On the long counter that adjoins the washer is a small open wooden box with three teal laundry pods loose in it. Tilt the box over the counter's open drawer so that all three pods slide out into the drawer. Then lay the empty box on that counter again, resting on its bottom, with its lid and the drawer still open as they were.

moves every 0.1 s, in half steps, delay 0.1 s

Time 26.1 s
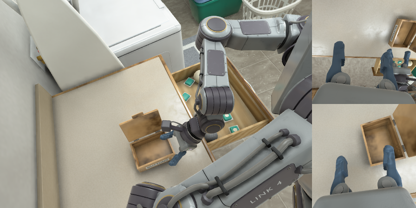C556 R481658310429568483472495596072e522605372 L479628263492599506483493598072e541557280

hold
hold
hold
hold
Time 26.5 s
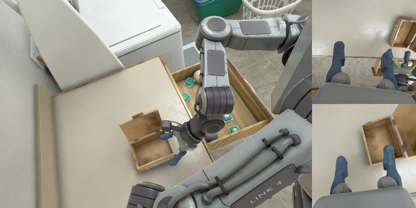C556 R481658310429568483472495596072e522605372 L479628263492599506483493598072e541557280

hold
hold
hold
hold
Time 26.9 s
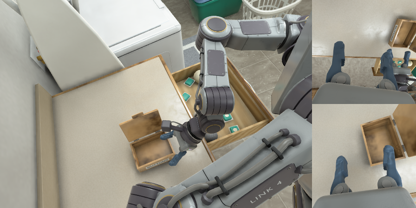C556 R481658310429568483472495596072e522605372 L479628263492599506483493598072e541557280

done
